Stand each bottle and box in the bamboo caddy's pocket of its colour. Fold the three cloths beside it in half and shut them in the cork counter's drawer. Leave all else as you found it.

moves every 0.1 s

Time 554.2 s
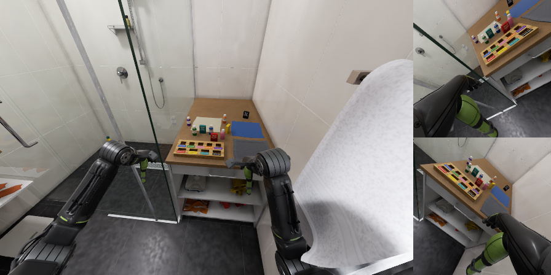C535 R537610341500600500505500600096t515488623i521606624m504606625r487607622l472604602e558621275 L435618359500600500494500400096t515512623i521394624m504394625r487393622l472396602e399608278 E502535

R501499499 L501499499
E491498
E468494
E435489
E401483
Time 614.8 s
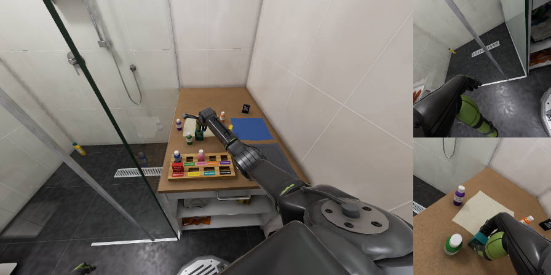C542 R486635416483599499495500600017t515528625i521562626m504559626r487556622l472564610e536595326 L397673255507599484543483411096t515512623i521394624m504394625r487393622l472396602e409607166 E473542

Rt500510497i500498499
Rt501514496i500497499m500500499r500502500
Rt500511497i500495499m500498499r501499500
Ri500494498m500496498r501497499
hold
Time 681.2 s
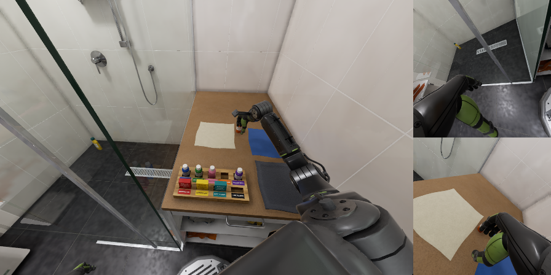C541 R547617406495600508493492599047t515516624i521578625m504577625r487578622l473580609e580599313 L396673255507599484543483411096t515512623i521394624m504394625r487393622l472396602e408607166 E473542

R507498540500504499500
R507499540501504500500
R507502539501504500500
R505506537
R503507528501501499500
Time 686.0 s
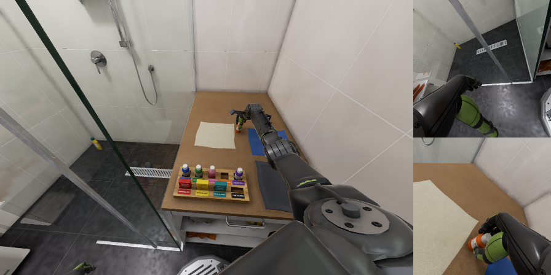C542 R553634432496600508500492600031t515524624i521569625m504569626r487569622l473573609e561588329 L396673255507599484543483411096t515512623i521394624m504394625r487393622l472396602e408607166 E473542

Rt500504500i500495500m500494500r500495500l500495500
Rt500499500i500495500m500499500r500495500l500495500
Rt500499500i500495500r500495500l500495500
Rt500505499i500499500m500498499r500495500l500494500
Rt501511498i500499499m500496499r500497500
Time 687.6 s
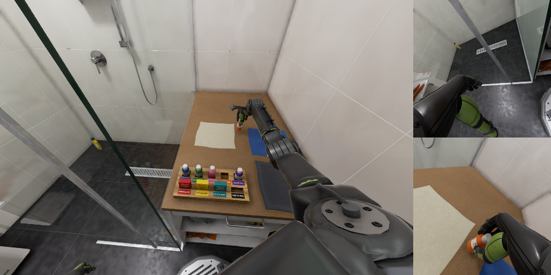C542 R553625432497600508500492600026t515526624i521566625m504568626r488561622l472563609e563587329 L396673255507599484543483411096t515512623i521394624m504394625r487393622l472396602e408607166 E473542

R492476483500496500500t500510498m500494498
R488486474499494500500t500511498i500494499
R485492468499492500500m501494498
R483495465500492501500
R483496464500492501500
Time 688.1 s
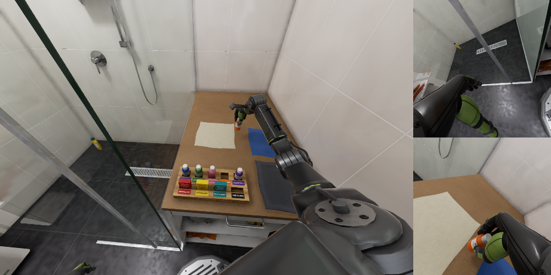C542 R546618419496600508488492599026t515526624i521565625m504568626r488561622l472563609e571595321 L396673255507599484543483411096t515512623i521394624m504394625r487393622l472396602e408607166 E473542

R482497464499492500500
R482497464499492500500
R483496464499491500500
R483496464500491500500
R483497464500492501500
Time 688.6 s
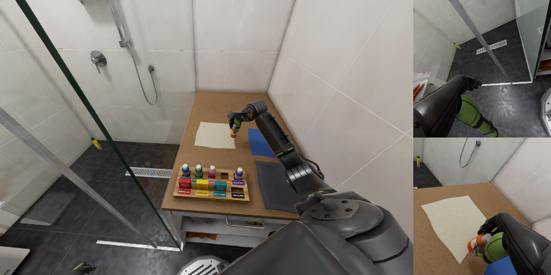C542 R536616400495600507473492596026t515526624i521565625m504568626r488561622l472563609e579601312 L396673255507599484543483411096t515512623i521394624m504394625r487393622l472396602e408607166 E473542

R483497464499492501500
R483496465499492500500
R483496465499492500500
R483496465499492500500
R483497465500492500500
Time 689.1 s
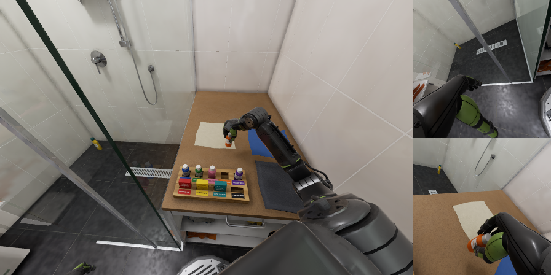C541 R526615381494600506459492591026t515526624i521565625m504568626r488561622l472563609e583604305 L396673255507599484543483411096t515512623i521394624m504394625r487393622l472396602e408607166 E473542

R485497464500493501500
R490498464499495501500t501511497
R494500463
R496501462
R497501461
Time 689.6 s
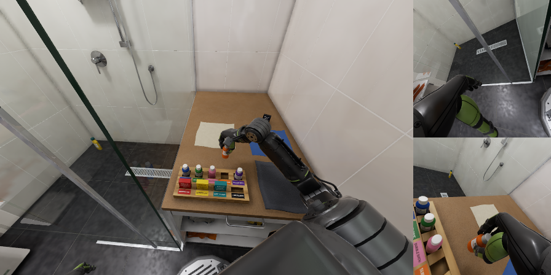C541 R520615360493600505452492588026t516526624i521565625m504568626r488561622l472563609e588608297 L396673255507599484543483411096t515512623i521394624m504394625r487393622l472396602e408607166 E473542

R497502462
R498508467
R498517475
R499522483
R500520490
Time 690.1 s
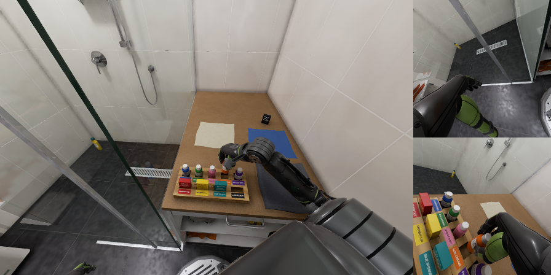C541 R519620345493600505453492588026t516526624i521565625m504568626r488561622l472563609e591611285 L396673255507599485543483411096t515512623i521394624m504394625r487393622l472396602e408607166 E473542

R500514495
hold
hold
R500499501
hold
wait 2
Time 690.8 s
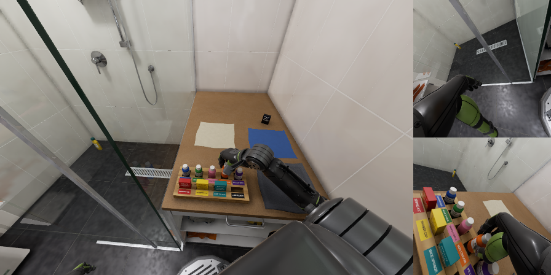C541 R519625343493600505452492588026t516526624i521565625m504568626r488561622l472563609e592612282 L396673255507599485543483411096t515512623i521394624m504394625r487393622l472396602e408607166 E473542

R500500501
hold
R500499501
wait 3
R500500500
R500501500
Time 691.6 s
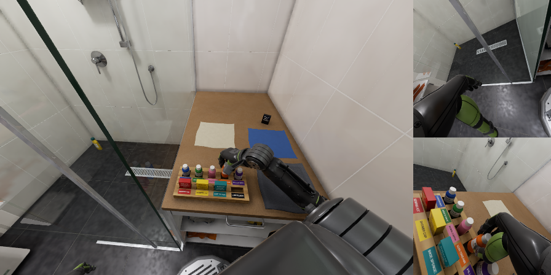C541 R519626344493600505452492588026t516526624i521565625m504568626r488561622l472563609e592612282 L396673255507599485543483411096t515512623i521394624m504394625r487393622l472396602e408607166 E473542

R500503500
R500504500
R500504500t502510498i499495498
R500504500
R500503500t501509499
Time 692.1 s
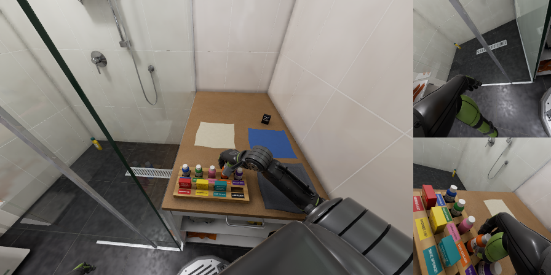C541 R519628344493600505452492588026t517525624i521565625m504567626r488561622l472563609e592613281 L396673255507599485543483411096t515512623i521394624m504394625r487393622l472396602e408607166 E473542

R500503501t500507499i499497499m500495498
R500504501
R500504500t499508498
R500503500m501496499
R500503500
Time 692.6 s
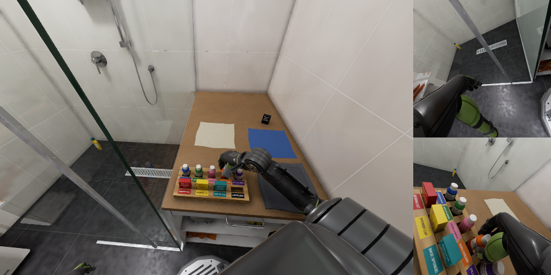C541 R519630344493600505452492588026t516525625i520565625m504567625r488561622l472563609e592613279 L396673255507599485543483411096t515512623i521394624m504394625r487393622l472396602e408607166 E473542

R500504500
R500504500
R500504500
R500504501
R500503501
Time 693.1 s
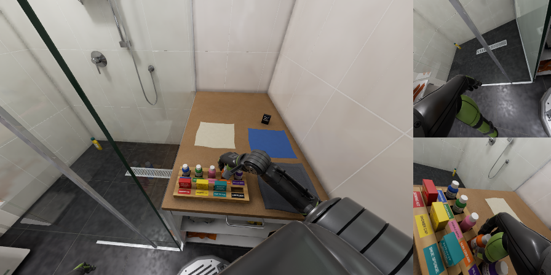C541 R519632344493600505452492588026t516525624i520565625m505567626r488561622l472563609e592614278 L396673255507599485543483411096t515512623i521394624m504394625r487393622l472396602e408607166 E473542

R500499500
Rt499510498i500496499
Rm500495498
R500500501
hold
hold
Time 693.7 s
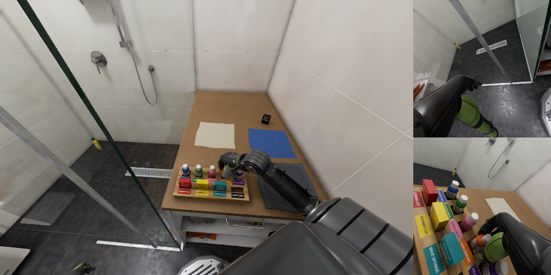C541 R519632344493600505452492588026t516525624i521565625m504567625r488561622l472563609e591614278 L396673255507599485543483411096t515512623i521394624m504394625r487393622l472396602e408607166 E473542

Rt499509498
Rt500504499i500498500m500498499
Rt500499500i500501500m500501500
Rt500498500i500503500m500502500r500503500l500503500
Rt500496500i500505500m500504500r500505500l500505500
Rt500492500i500509500m500509500r500516500l501512500
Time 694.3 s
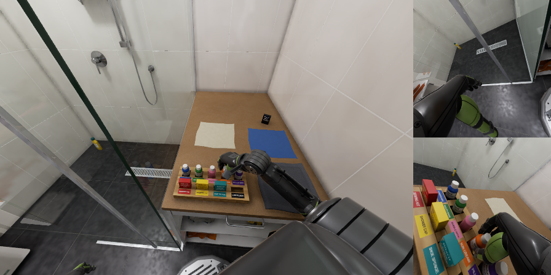C541 R519632344493600505452492588034t516521624i521569625m504570625r487565622l472567609e591614278 L396673255507599485543483411096t515512623i521394624m504394625r487393622l472396602e408607166 E473542

Ri500508500l500512500
Rt499497500l500510500
Rm500501500
hold
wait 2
R500490500i500501501
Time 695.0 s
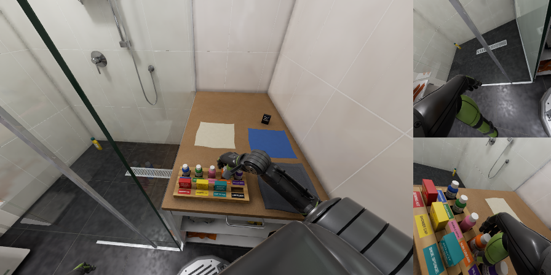C541 R519632344493600505452492588045t515517624i521576625m504577626r487577622l472579610e591614278 L396673255507599485543483411096t515512623i521394624m504394625r487393622l472396602e408607166 E473542

R500480500
R500470500
R501465501
R505469507500503500500
R510477515501506499500
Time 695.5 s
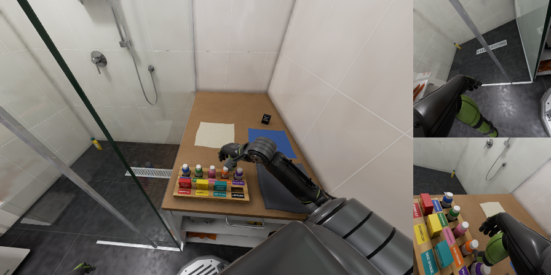C541 R519619344493600505453492588045t515517624i521577626m504577626r487577622l472579610e591610287 L396673255507599485543483411096t515512623i521394624m504394625r487393622l472396602e408607166 E473542

R515487523501510499500
R520495530502513499500
R522498532502514500500
R522498532502514500500
R521498532502514499500
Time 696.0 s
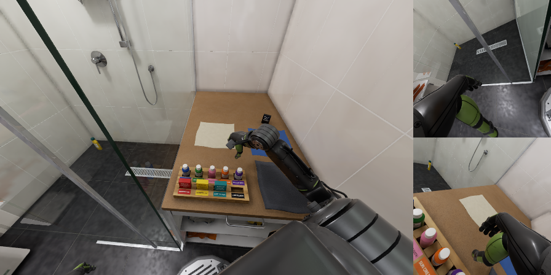C541 R531614360495599509476490596045t515517624i521577626m504577626r487577622l472579610e591608292 L396673255507599485543483411096t515512623i521394624m504394625r487393622l472396602e408607166 E473542

R521498532502514499500
R521498532502514499500
R521498530503513499500
R517499524502510499500
R512499517501507499500
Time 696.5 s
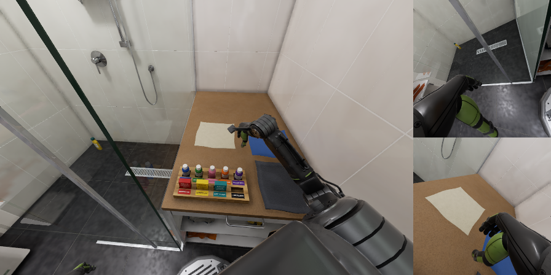C541 R542613377500599513499487599045t515517624i521577626m504577626r487577622l472579610e588607297 L396673255507599485543483411096t515512623i521394624m504394625r487393622l472396602e408607166 E473542

R505499508501504499500
R501498502
hold
R500499499
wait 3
R500500499
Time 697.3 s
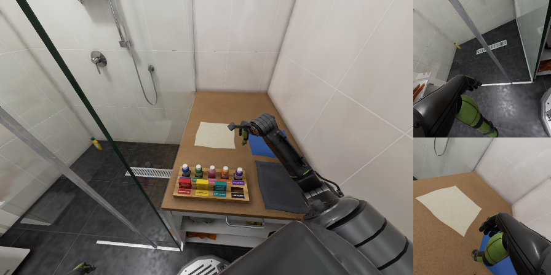C541 R544613379501599514502486599045t515517624i521577626m504577626r487577622l472579610e588606298 L396673255507599485543483411096t515512623i521394624m504394625r487393622l472396602e408607166 E473542

hold
hold
hold
B500498505
B501491518
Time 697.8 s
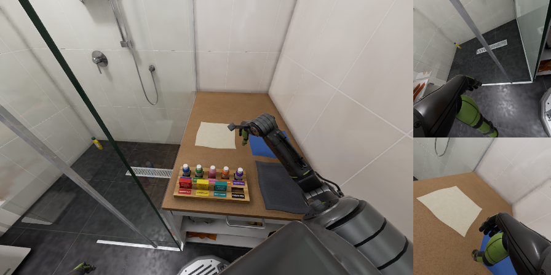C541 R544613379501599514502486599045t515517624i521577626m504577626r487577622l472579610e589606298 L397673255507599485543483411096t515512623i521394624m504394625r487393622l472396602e408607167 E473542

R500499500 B503482536
B505474551
B506470558
B506471558
B505475550
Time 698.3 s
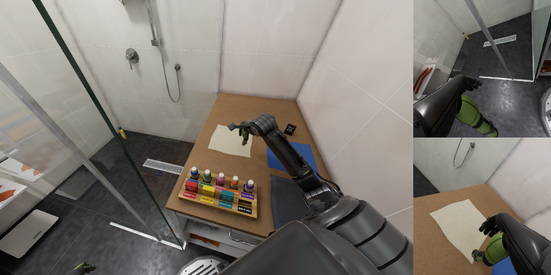C542 R543614378501599514502486599045t515517624i521577626m504577626r487577622l472579610e587606295 L396672255507599484543483411096t515512623i521394624m504394625r487393622l472396602e405607167 E473542

B503483536
B501492517
hold
hold
hold
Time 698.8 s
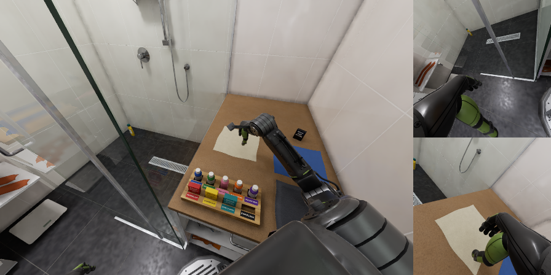C541 R544613379501599514502486599045t515517624i521577626m504577626r487577622l472579610e588606299 L396673255507599485543483411096t515512623i521394624m504394625r487393622l472396602e409607166 E473542

hold
hold
hold
hold
hold
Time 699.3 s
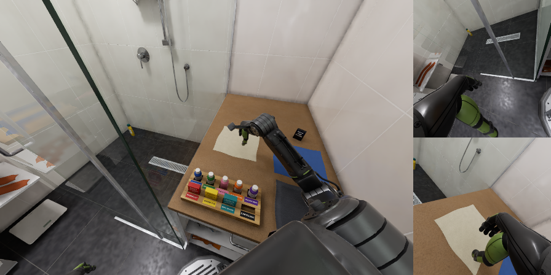C541 R544613379501599514502486599045t515517624i521577626m504577626r487577622l472579610e588606298 L396673255507599484543483411096t515512623i521394624m504394625r487393622l472396602e408607166 E473542

R509498503500502500500
R520497507500504500500
R531496512501506500500
R537495514501508500500
R540495515501509499500
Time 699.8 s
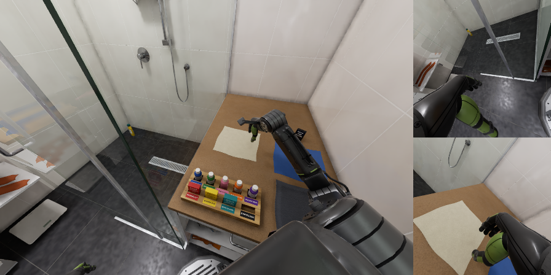C541 R558612384502599514513486598045t515517624i521577626m504577626r487577622l472579610e591604297 L396673255507599485543483411096t515512623i521394624m504394625r487393622l472396602e408607166 E473542

R541494516501509499500
R540494515501508500500
R540495515501508500500
R540495515501508499500
R540495515501509499500
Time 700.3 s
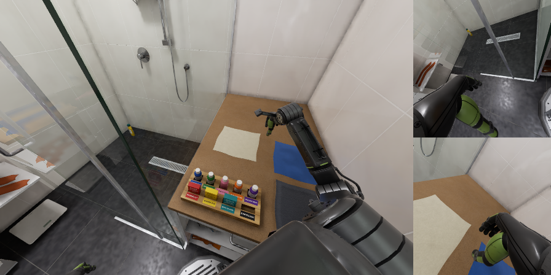C541 R581609392505599515528484595045t515517624i521577626m504577626r487577622l472579610e595600297 L396673255507599485543483411096t515512623i521394624m504394625r487393622l472396602e408607166 E473542

R540494515501509499500
R540494515501509499500
R539494516501508499500
R539494515501508499500
R540494515501509500500
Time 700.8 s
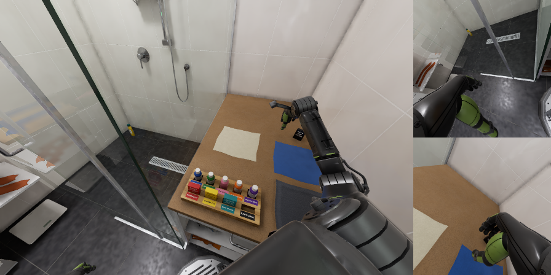C541 R604607400508599515543483589045t515517624i521577626m504577626r487577622l472579610e597595301 L396673255507599485543483411096t515512623i521394624m504394625r487393622l472396602e408607166 E473542

R540494515501509500500
R539495515501508499500
R539494515502508499500
R539494515502509499500
R539494515501509499500
